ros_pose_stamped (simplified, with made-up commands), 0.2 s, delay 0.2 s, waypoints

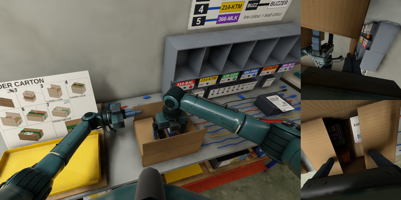R 470 -79 114, 0 0 -100, 27 -96 0, 110. L 556 51 159, 26 -96 1, 96 26 0, 3. Base. Head 0 44. Camera 111 0 658, 72 0 -70, 0 -100 0
right_pose: {position: {x: 0.4705, y: -0.0788, z: 0.1136}, orientation: {x: -0.991, y: -0.135, z: -0.001, w: 0.001}}
right_gripper: {position: 0.1097}
left_pose: {position: {x: 0.5555, y: 0.0508, z: 0.1592}, orientation: {x: 0.428, y: 0.561, z: -0.430, w: 0.563}}
left_gripper: {position: 0.0029}
base: {forward: 0.0000, left: 0.0000, turn_left: 0.000}
head: {pan: -0.001, tilt: 0.769}

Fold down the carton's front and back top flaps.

right_pose: {position: {x: 0.4699, y: -0.0810, z: 0.1113}, orientation: {x: -0.990, y: -0.139, z: 0.003, w: -0.001}}
left_pose: {position: {x: 0.5378, y: 0.0458, z: 0.1557}, orientation: {x: 0.519, y: 0.477, z: -0.331, w: 0.628}}
left_gripper: {position: 0.0000}
base: {forward: -0.0001, left: 0.0002, turn_left: 0.000}
head: {pan: 0.012, tilt: 0.766}
